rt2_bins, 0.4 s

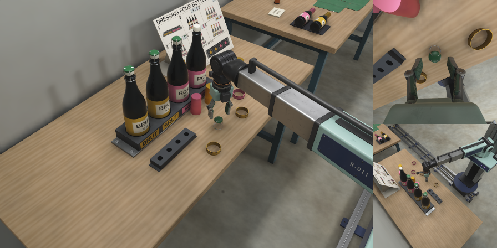R 734 -212 73, 0 0 -100, -53 -85 0, 57. Camera 263 581 911, 44 -56 -70, -78 -62 0

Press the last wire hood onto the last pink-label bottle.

0 128 128 104 128 128 128 102
